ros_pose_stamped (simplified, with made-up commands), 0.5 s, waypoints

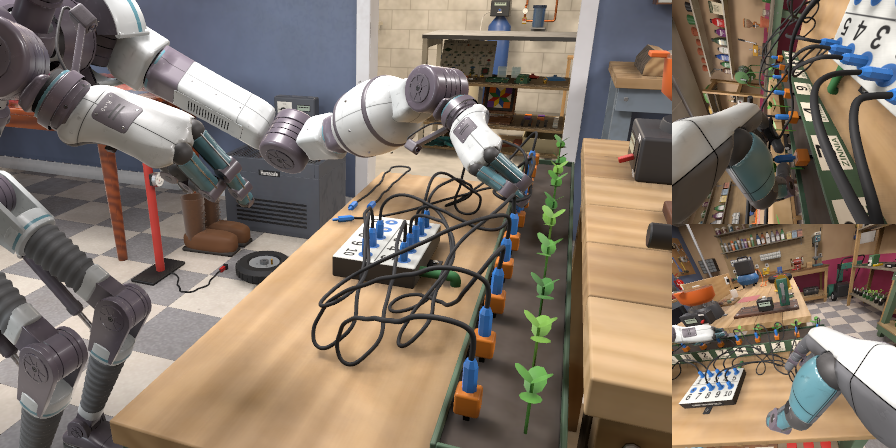R 702 -296 196, 17 62 -76, 97 -25 1, 50, tips 21 9 154, 21 106 155, 9 55 93. L 1041 47 110, 76 4 -64, -16 98 -14, 8, tips 24 -38 134, 26 -79 136, 9 -55 94. Base. Camera 1084 -857 409, -35 86 -37, 93 37 0
right_pose: {position: {x: 0.7019, y: -0.2962, z: 0.1962}, orientation: {x: -0.742, y: -0.576, z: -0.275, w: 0.207}}
right_gripper: {position: 0.0504}
right_thumb: {thumb_x: 0.0214, thumb_y: 0.0094, thumb_z: 0.1536}
right_index: {index_x: 0.0214, index_y: 0.1060, index_z: 0.1548}
right_middle: {middle_x: 0.0086, middle_y: 0.0545, middle_z: 0.0929}
left_pose: {position: {x: 1.0410, y: 0.0469, z: 0.1104}, orientation: {x: -0.104, y: 0.901, z: -0.028, w: 0.421}}
left_gripper: {position: 0.0083}
left_thumb: {thumb_x: 0.0242, thumb_y: -0.0383, thumb_z: 0.1335}
left_index: {index_x: 0.0260, index_y: -0.0793, index_z: 0.1355}
left_middle: {middle_x: 0.0088, middle_y: -0.0546, middle_z: 0.0936}
base: {forward: 0.0000, left: 0.0000, turn_left: 0.000}

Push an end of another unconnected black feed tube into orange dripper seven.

right_pose: {position: {x: 0.7021, y: -0.2963, z: 0.1960}, orientation: {x: -0.742, y: -0.576, z: -0.275, w: 0.207}}
right_gripper: {position: 0.0500}
right_thumb: {thumb_x: 0.0219, thumb_y: 0.0090, thumb_z: 0.1532}
right_middle: {middle_x: 0.0086, middle_y: 0.0546, middle_z: 0.0923}
left_pose: {position: {x: 1.0441, y: 0.0463, z: 0.1117}, orientation: {x: -0.103, y: 0.901, z: -0.027, w: 0.420}}
left_gripper: {position: 0.0077}
left_thumb: {thumb_x: 0.0240, thumb_y: -0.0384, thumb_z: 0.1335}
left_index: {index_x: 0.0250, index_y: -0.0781, index_z: 0.1355}
left_middle: {middle_x: 0.0078, middle_y: -0.0545, middle_z: 0.0931}
